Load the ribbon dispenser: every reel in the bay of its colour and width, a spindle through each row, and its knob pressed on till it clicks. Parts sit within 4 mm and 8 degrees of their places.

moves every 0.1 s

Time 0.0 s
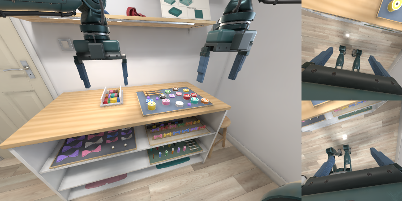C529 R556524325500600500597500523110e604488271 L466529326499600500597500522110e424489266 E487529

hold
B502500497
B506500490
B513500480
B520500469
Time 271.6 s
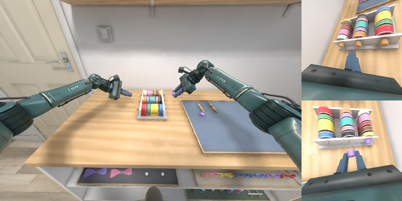C533 R538577382443579523497471596023e591547299 L471580386571559538498556417000e404547295 E501533

R484512509502503513500
R492508504501502508500
R497502501
hold
hold
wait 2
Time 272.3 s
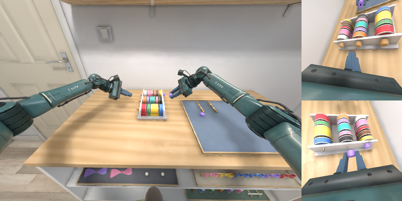C533 R534579384436573525502469595023e590552299 L471580386571558538498556417000e404547295 E501533

hold
R500508500 L502509500
R499517500 L504518500
R495523499 L510523501
R492523499 L515522501
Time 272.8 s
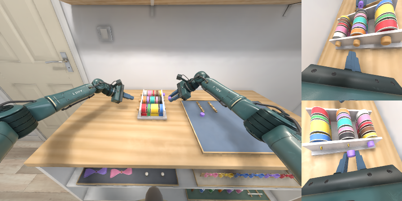C533 R533587384436573525502469595023e590555299 L474588386572559538498556417000e405550296 E501533

R490517499501499500500 L517516499
R489509500 L515509499500501501500
R490503500 L510503500
R493501500 L506501500500500500500
R495500500 L504500500
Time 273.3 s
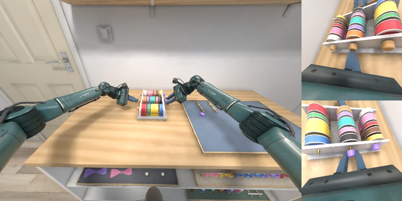C533 R528590384436573525501469595023e588557299 L480591386571559538497556417000e409552297 E501533

R495500500 L504500499
R495500500 L504500500
R496500500 L503500500
R497500500
hold
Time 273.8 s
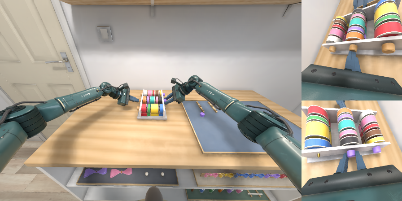C533 R526590384436573525502468595023e587557299 L481591386571559538497556417000e410552298 E501533

hold
R496500500 L503500500
R493500500 L505500500
R491500500 L508500499
R489500499 L511500499
R488500499 L513500498
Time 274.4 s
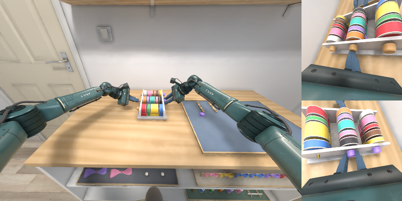C533 R526590384437573526502469595023e586557300 L481591386570559539498556417000e410551298 E501533

R487500499500499501500 L514500498
L515499497
hold
hold
hold
R490501499 L511500497
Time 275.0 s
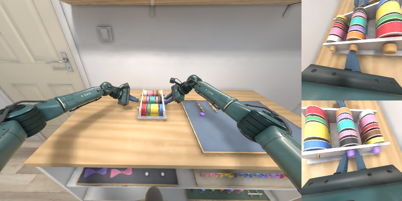C533 R526590384438574526502469595023e586557300 L481591387570560540498556417000e410551298 E501533

R493501499 L508500497
R496500499 L505500498
R499500499 L501500499
R501500499 L496500500
R503500499 L492500500
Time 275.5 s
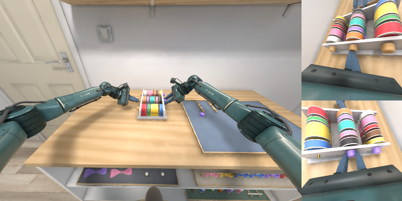C533 R526590384436573525502469595023e586557300 L481591386571559538497556417000e409552298 E501533

R505501500 L491500500
L493500500
R505500500 L496500500
hold
hold
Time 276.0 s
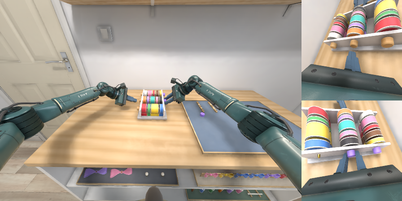C533 R526590384436572525502469595023e587557299 L478591386572559538497556417000e408552297 E501533

hold
hold
R505501500500500499515
hold
hold
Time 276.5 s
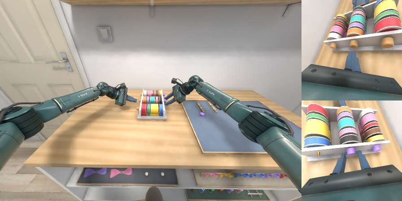C533 R527591384436573525502468595038e587557299 L477591386571559538497556417000e408552297 E501533

hold
hold
hold
R506490497500500500504
R512480495
R515478495499499495500 L500500500
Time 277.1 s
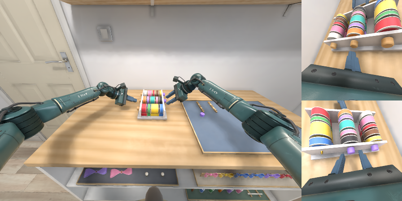C533 R530586383437573525501468595042e590556298 L478591386571559538497556417000e408552297 E501533

R513483495498498489500
R514488493497497485500
R517491491497497483500
R519493491498497481500
R520495491499497481500
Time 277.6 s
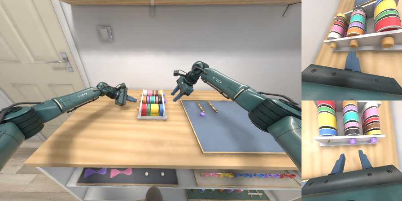C533 R538580379458589520489473596042e590545300 L477591386571559538497556417000e408552297 E501533

R520497490499497482500
R521498490499497482500
R520498490499497482500
R520498490500497481500
R520499490501497481500
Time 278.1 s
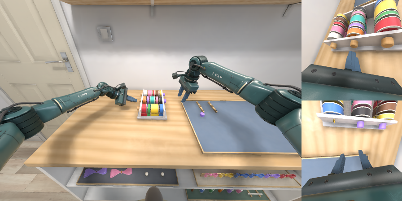C533 R550578373489598517476480595042e591539299 L477591386571559538497556417000e408552297 E501533

R520499490501497482500
R520500490501497482500
R520500491501497482500
R520501490502497482500e505490497
R520501490502497482500
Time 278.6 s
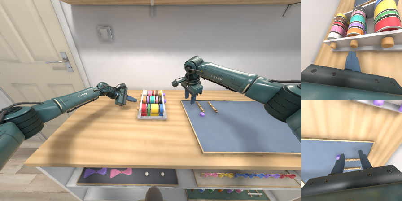C533 R560578368522595521465488593042e594534298 L477591386572559538497556417000e408552297 E501533

R520502490503497482500
R519502490503497482500
R519504490503497482500
R520504490504497483500
R520506491505497483500
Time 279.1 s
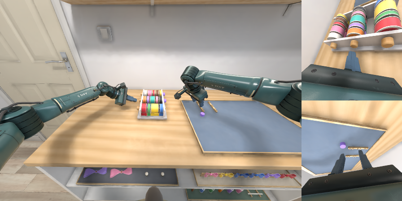C533 R570579363548583528457495590042e598532295 L477591386571559538497556417000e408552297 E501533

R518507491504497483500
R514510493504497485500
R510511495504498487500
R505507497502499493500
hold
